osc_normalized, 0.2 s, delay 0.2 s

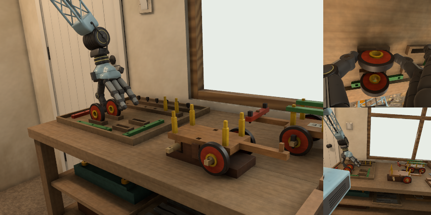R 706 169 880, 4 -20 -98, 15 -97 21, 77, tips 0 -54 176, 30 108 170, 0 47 178, -30 106 171. Camera 123 -890 1181, 60 76 -26, 77 -63 -6

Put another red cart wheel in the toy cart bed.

[0.000, -0.005, 0.139, 0.000, 0.000, 0.000, 0.17, 0.000, 0.000, 0.000, 0.000, -0.009, 0.005, 0.000, 0.000, 0.000, 0.000, 0.000, 0.000]
